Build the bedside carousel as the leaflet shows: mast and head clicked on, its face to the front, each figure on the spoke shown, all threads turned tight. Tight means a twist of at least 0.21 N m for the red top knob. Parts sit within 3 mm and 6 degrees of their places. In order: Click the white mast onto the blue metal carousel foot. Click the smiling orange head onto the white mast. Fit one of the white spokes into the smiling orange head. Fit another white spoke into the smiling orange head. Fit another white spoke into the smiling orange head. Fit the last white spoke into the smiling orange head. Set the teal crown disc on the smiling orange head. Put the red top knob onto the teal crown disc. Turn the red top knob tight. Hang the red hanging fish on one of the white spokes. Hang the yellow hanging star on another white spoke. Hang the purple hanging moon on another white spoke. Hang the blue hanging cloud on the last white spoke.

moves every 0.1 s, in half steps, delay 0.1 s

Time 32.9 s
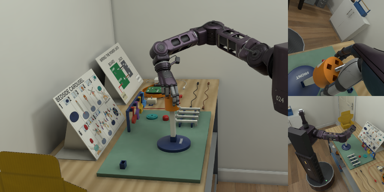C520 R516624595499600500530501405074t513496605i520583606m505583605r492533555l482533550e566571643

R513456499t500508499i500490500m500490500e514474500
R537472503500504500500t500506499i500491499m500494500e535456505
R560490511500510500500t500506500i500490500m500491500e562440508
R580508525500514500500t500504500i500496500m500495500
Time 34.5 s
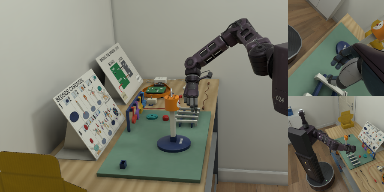C520 R543656638500600499479499402022t513522604i520557605m505557605r492533555l482533550e598573650

Re494510501
R499500497l500500499
hold
hold
hold
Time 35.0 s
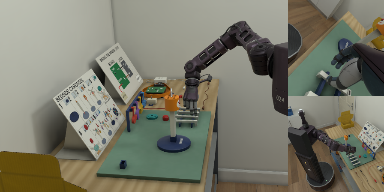C520 R543658638500600500478500402025t513520604i520558605m505558605r492533556l482533550e597576651

hold
R497498498
hold
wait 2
R501514498
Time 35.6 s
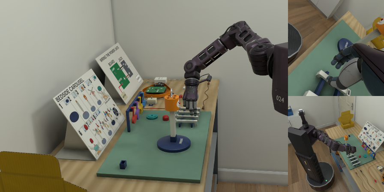C520 R542658638500600500478500402025t513520604i520558605m505558605r492533556l482533550e597576651

R501530498
R498536499
R497532498t500504500i500496500m500496500
R499528497
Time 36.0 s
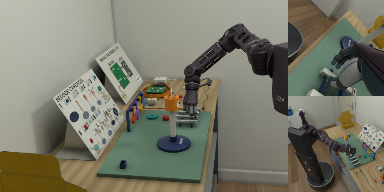C520 R542664638500600499479500402025t513520604i520558605m505558605r492533556l482533550e595578651

R499524497i500495500m500496500
R499514497t500503500i500495500m500496500
Ri500495500m500496500
R501500498t500503500i500495500m500496500
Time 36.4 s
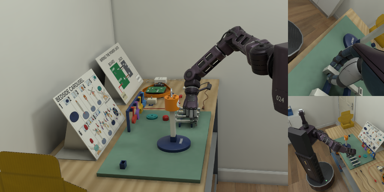C520 R542668638500600500479499402016t513524604i520553605m505553605r492533556l482533550e593581651

Rt500503500i500495500m500496500
Rt500503500i500495500m500496500
Rt500498501i500499500m500496501
Rt500505499i499498499m500499500r500500499
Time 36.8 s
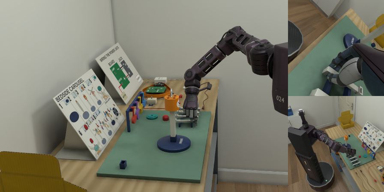C520 R542668638500600500479500402010t513526605i520547606m505549605r492533556l482533550e593581651

Rt501512496i499496498m500498498r500500498l500500498
Rt502517494i499493497m500496497r500500497
R499490497t501514495l501500498
R499470497i498492497m500493497r500500497l501501498
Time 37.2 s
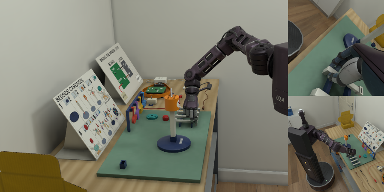C520 R542668638500600500479500402007t513528604i521547605m505549605r492533553l482533548e593581651

R499448494500504500500t501513496
R495432489500510500500r500500498l500500498
R487416479500518500500r500500498l500500498
R475402466500528500500e526444491
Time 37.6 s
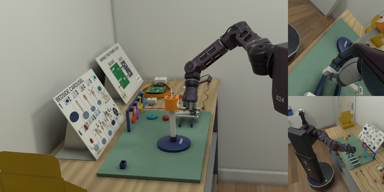C520 R542657637500600500474500404007t512528604i520547605m506548605r492533551l483534546e597576651

R463396451498536499500t502514495r499500498l500500498e524448490
R455394441498544499500e522452488
R450398435500548500500
R447406428499548502500r500501499l500501499
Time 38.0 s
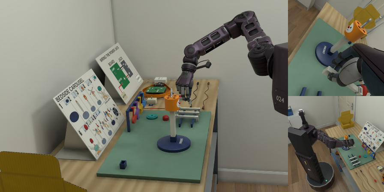C520 R534635628500600500449500414007t513528604i520547605m506548605r492533549l482534544e603565649

R443412423497548501500e482438476
R440418421497546501500
R442428425499538502500
R447442428499530502500e456444465
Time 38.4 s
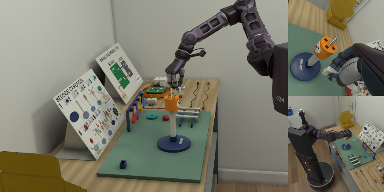C520 R522617613500600500424500435007t513528604i520547605m506548605r492534548l482535543e599550643

R455462438497522501500e458460469
R465484452497516501500r500501499e459470472
R477504470499510502500e467480480
R490520486e477494492
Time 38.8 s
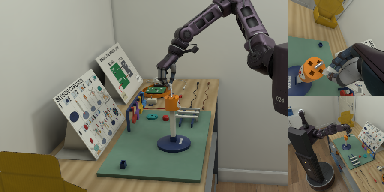C520 R513611601500600499415500447007t513528604i520547605m506548605r492535547l482535543e590539635

R498522496
hold
R501502498r500501500
hold
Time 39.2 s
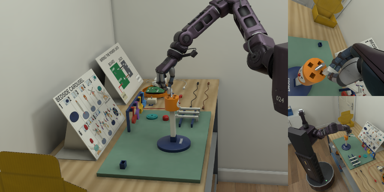C520 R512614601500600499415499448007t513528604i520547605m506548605r492535547l482535543e586538634

R501500498
hold
R499504497499502502500
R501506496498504503500
R501508496498502503500
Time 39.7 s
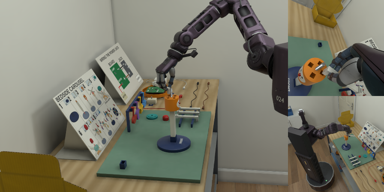C520 R512615601499600499414499448007t513528604i520547605m506548605r492536547l482535543e586538634

R502510497
R501510498
R499510497
R499510497
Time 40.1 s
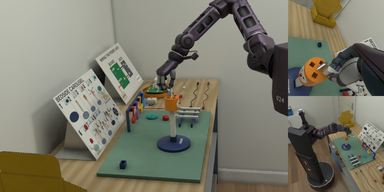C520 R513617600498600498414497449007t513528604i520547605m506548605r492536547l482535543e586539634

R501510496
R501510496
R499510497
hold
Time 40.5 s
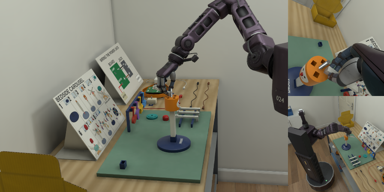C520 R512619600498600498414497449007t513528604i520547605m506548605r492536547l482535543e584539634

R501502498
hold
Rt503514496i499493498
hold
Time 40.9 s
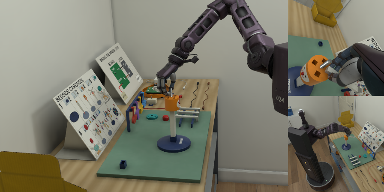C520 R513620600498600498414497449007t513528604i520547605m506548605r492536547l482535543e584539634

R499500497t501507498i499496499m499497499
R499502497t499500500i499500500m500499500
Rt499498500i499502500m500502500
Rt500496500i500504500m500504500
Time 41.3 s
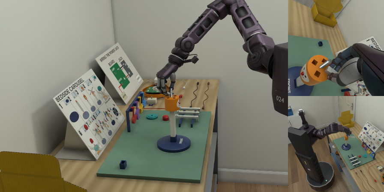C520 R512620600498600498414497449009t513527604i520548606m505549605r492536547l482535543e584539634

Rt500493499i500511499m500509499r500500501l500500501
Rt500493500i500509500m500508500r500497503l501498502
Rt500497500i500506500r500498505l500499504
R501496498r500499503l500499503
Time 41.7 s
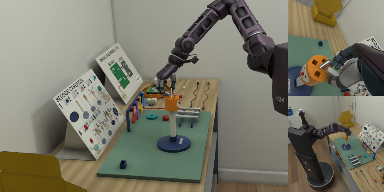C520 R512620600498600498414497449021t513522604i520555605m505555604r492535548l482535543e584539634

R501480498r500500502
R503460499r500500502l500500501
R509444508500496500500l500500501
R517440521502490501500r500500502l500500501e553522526
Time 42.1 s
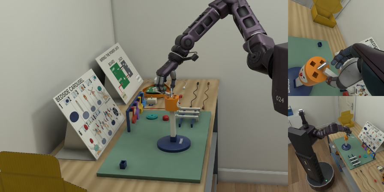C520 R513616601498600498414497449026t513520604i520558606m505558605r492533552l482533547e586539634

R533460548502482501500r500500502l500500501e562544537
R546488572501476498500l500500501e565564544
R555520587501470498500l501500502e562580544
R559544595501464498500r500500501e554584538
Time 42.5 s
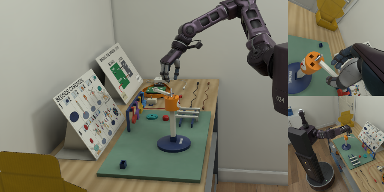C520 R519608610497600498420497440026t513520604i520559606m505558605r492533555l482533548e599547641

R560562593502460497500e538580530
R556572588502456497500e523570523
R552582583504456498500
R550590580504456498500
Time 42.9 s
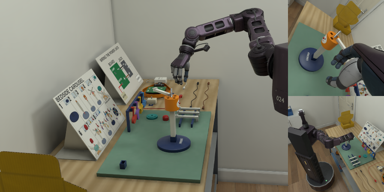C520 R531619629498600497440497420026t513520604i520559606m505558605r492533556l483533550e609563648

R547596573504460498500
R542602567504462498500
R534606554506468499500
R525604538504474498500
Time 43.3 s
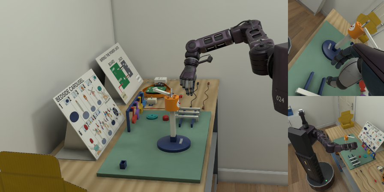C520 R541639645499600498465498406026t513520604i520559606m505558605r492533556l483533550e607576650

R514586522504484498500
R507562507503492499500
R503532499503496499500
hold
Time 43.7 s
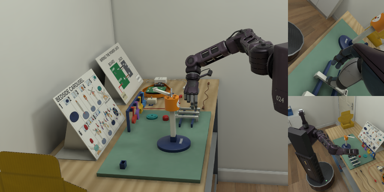C520 R545657651500600499478499403026t513520604i520559606m505558605r492533556l483533550e602584651

R499500497
hold
hold
R499516497
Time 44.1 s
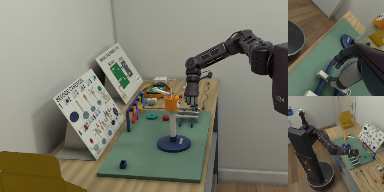C520 R545658650500600500479500402026t513520604i520559606m505558605r492533556l483533550e602585651

R499530497
R497536498
R499532497t500504500i500494500m500496500
R499528497
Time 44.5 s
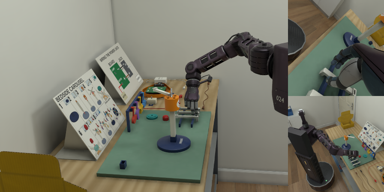C520 R545663651500600500479500402026t513520604i520559606m505558605r492533556l483533550e600587651

R499524497t500504500i500494499m500496500
R499514497t500504500i500494499m500496500
Ri500495500m500496500
Rt500503500m500496500
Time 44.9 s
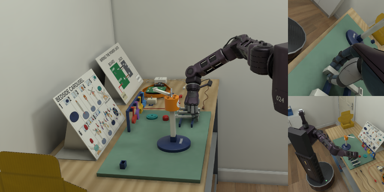C520 R545668650500600500479500402013t513525604i520550605m505553605r492533556l483533550e598590651

Rt500504500i500496500m500496500
Rt500499500i500499500m500496500
Rt500501500i500499500m500500501
Rt501507498i499497499m500499499r500500499
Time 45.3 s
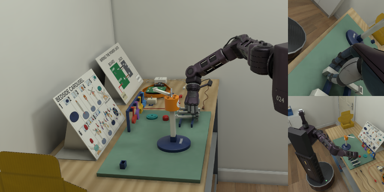C520 R545668650500600500479500402010t513526605i520548606m505549605r492533556l483533550e599590651

Rt501514496i499494498m500497498r500500498l500500498
Rt501516495i498492497m500495497r500500497
R499488497m499494497l500500498e497490501
R499468497500502500500i498491497m499493497r500500498l500500498
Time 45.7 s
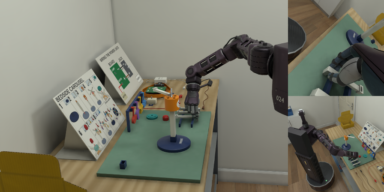C520 R545668651500600500479500402007t512528604i520548606m506549605r492533553l482533548e599590651

R498448496500508500500r500500498
R499436494500518500500r500500498l500500498
R498420489500536500500
R495400482500554500500t502515495m500494498r500500498l500501498
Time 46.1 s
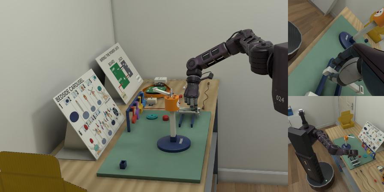C520 R545657650500600500469500405007t512528604i520547606m505549604r492533551l482533546e602584651

R491388474500568500500e566424484
R486388467500578500500e560410475
R482396459497582501500r500501498l500501499e548396465
R480406455497584501500e530386455
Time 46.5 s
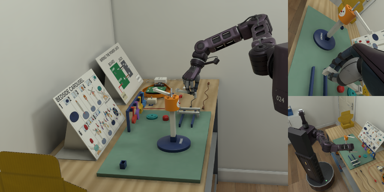C520 R543635645500600501427501431007t512528604i520547606m505549605r492533549l482534544e616569648

R481424456499572502500e519408457
R486448459497550501500e530484484
R488466471497536501500m499494497r499501499l500500499e542562513
R488472482499534502500e535574519
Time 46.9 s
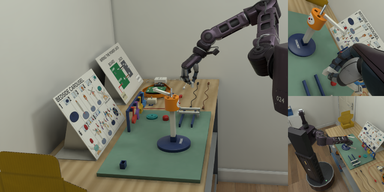C520 R539621636501600499405500469007t512528604i520547606m505549605r492534548l482535543e621552640

R488472482499534502500e517542511
R487468472500536500500e501506503
R481458456500550500500e483476496
R476448443500566500500e463448490
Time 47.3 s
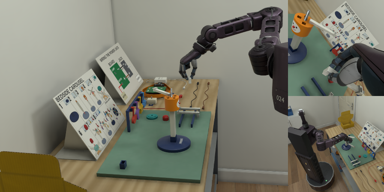C520 R537615633500600499401499490007t512528604i520547606m505549605r491535547l482535543e626561643

R469444428500578500500e433428489
R464448418500582500500
R457460406499584502500
R454476397499580502500e334434461
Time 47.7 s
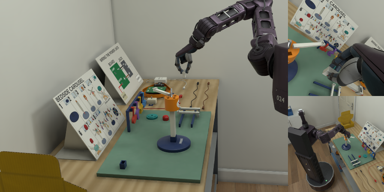C520 R530603618500600501412500547007t512528604i520547606m505549605r491535547l482535543e613548640

R459504407497568501500e340436436
R466532424497554501500e369440419
R482546452497540501500e404456424
R493550474499528502500e434474441
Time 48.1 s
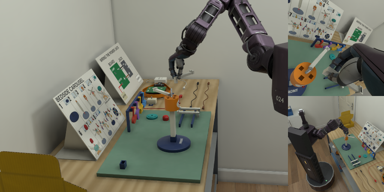C520 R522605601499600501441499581007t512528604i520547606m505549605r491535547l482535543e581534629

R499544490499514502500e458492469
R499536497497506501500
R501522498
hold
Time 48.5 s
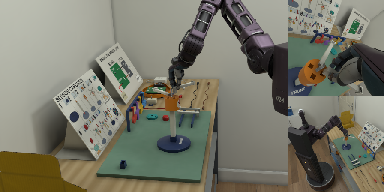C520 R521614599499600500450500586007t512528604i520547606m505549605r491535547l482535543e570531621

hold
hold
hold
hold
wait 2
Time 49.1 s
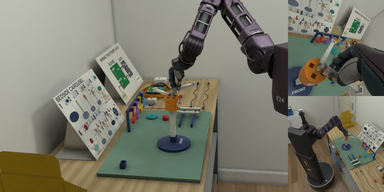C520 R522615599499600499449500586007t512528604i520547606m505549605r491535547l482535543e570532621

R501500498
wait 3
R501500498503502499500
R501502496506504502500
R501506496508504503500
R501510496
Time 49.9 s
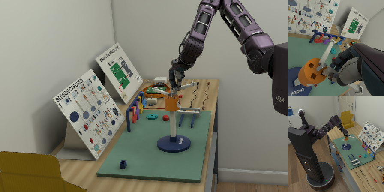C520 R522615599498600501451498587007t512528604i520547606m505549605r491535547l482535543e569531620

R499510497502500501500
R500508500
R501510498
R501510498e492496490
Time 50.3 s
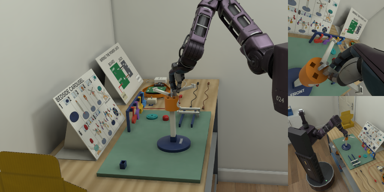C520 R521617599497600503451496587007t512528604i520547606m505549605r491535547l482535543e566532619

R501510498t503514495r500501500e494490484
R501508498e495490482
R502508497e495494487
R501504498
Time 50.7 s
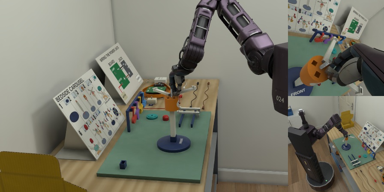C520 R521619599497600504451496587007t513528604i520547606m505548605r491536547l482535543e565531616

hold
hold
hold
Rt501508498i499495498m500496498
R499502497t500501500i500499500m500499500
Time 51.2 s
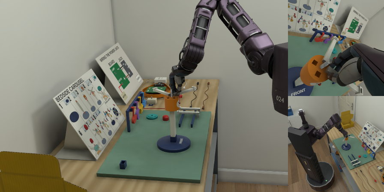C520 R521620599497600503451496587007t513528604i520547606m505548605r491536547l482535543e564530615

Rt500498500i500502500m500502500
R501500498t500496500i500504500m500504500
Rt500492500i501512500m500509500r500500501l500500501
Rt500490500i500511499m500508500r500499503l500499503
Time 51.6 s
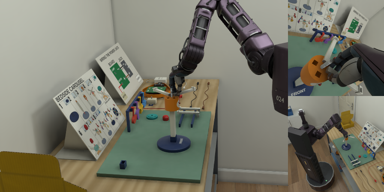C520 R521620599497600503451496587011t512526604i520549606m505551605r491536547l482535543e564530615

Rt500491500i500506499l501498505
Rt500493500r500499505l500499503
R502490497t500499500
R502470497t500503500m501500500r500500503l500500501
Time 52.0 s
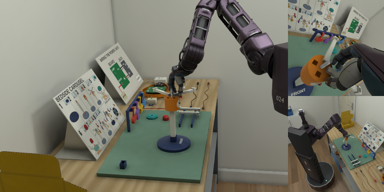C520 R521620599497600503451496587030t512516604i520559605m505559605r492535551l482533547e564530615

R504450501500502500500t500504500
R508438510500506500500t500503500r500500502l501500501
R517444533500510500500l500500501
R528460559500514500500l500500501
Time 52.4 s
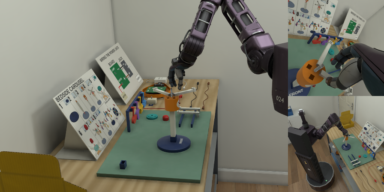C520 R522611600497600503453496588027t512519604i520559605m506559605r492534554l482533548e572526616

R535486584500520500500l500500501
R541512600499526497500
R542534606499528497500l501500501
R542548606500532500500e530518527
